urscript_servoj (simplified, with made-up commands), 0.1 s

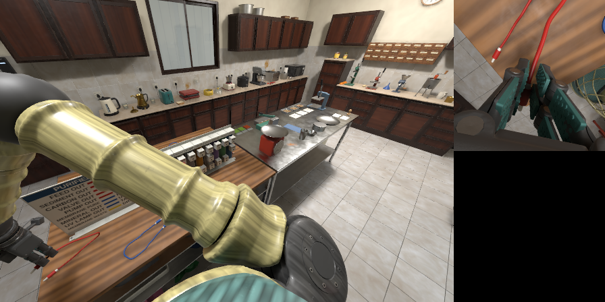R joints 120 -15 26 79 -23 -42 -70, 785 158 187, 1 0 -100, -92 -40 0, 13. Torso joints 825. Base. Head -54 36. Camera 102 -70 845, 48 -65 -59, -81 -59 0
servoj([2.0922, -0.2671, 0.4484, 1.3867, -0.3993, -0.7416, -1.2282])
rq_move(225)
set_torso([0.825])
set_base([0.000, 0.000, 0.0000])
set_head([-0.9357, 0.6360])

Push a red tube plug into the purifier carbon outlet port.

servoj([2.0969, -0.2665, 0.4498, 1.3884, -0.3986, -0.7438, -1.2279])
rq_move(254)
set_base([0.000, 0.000, 0.0002])
